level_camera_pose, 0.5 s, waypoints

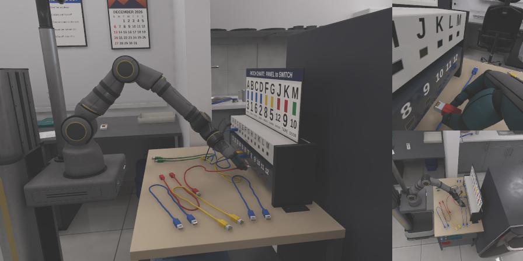R 150 330 838, 62 78 8, 12 0 -99, 4, tips 13 27 104, 13 49 106, 6 38 53. Base. Camera 394, -1 23 97, 100 3 0
R538582459562578508512500401004t500500500i500500500m500500500 B500500500

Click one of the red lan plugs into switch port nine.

R539582459560579508514500401000t501507498i501492497m500500499
